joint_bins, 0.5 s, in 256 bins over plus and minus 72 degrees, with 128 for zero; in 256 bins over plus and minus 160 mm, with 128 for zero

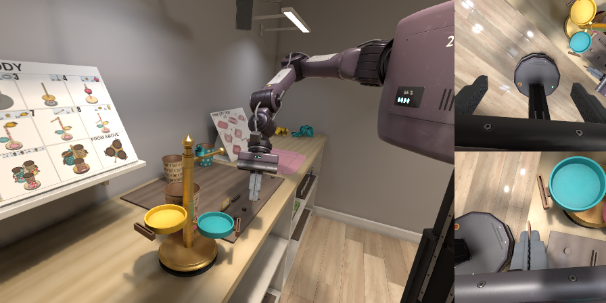R joints 96 69 -122 123 -37 0 -114, 407 -159 144, 17 49 -86, 94 -33 0, 1. L joints 153 8 -137 79 -80 66 139, 498 116 521, 0 0 -100, 0 -100 0, 110. Torso joints 842. Base. Camera 557 398 443, -12 -95 -29, -99 12 4

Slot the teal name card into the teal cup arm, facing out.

127 112 133 120 127 132 131 0 128 128 129 129 128 128 128 255 128 128 128 128
